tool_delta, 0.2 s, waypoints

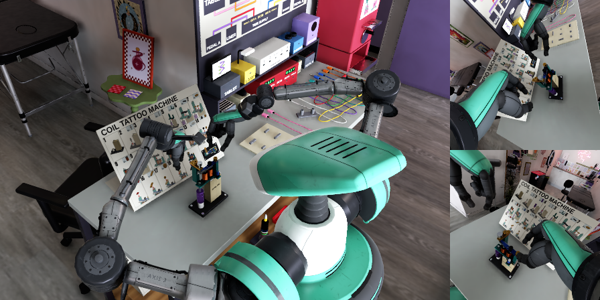R -27 823 994, -24 92 -31, -91 -9 41, 14, tips 15 27 125, 15 67 126, 7 44 74, -10 40 66, -22 39 60. L -134 788 876, 1 100 2, -15 2 -99, 11, tips 15 -28 124, 15 -65 126, 7 -44 74, -10 -40 66, -21 -39 59. Base. Camera 1950, 0 65 76, 100 0 0

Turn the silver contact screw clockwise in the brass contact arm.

R495498498497503515501t500500500i500500500m500500500r500499500l500500500 L526461508502500518499t500500500i500500500m499501500r500499500l500500500 B500500500
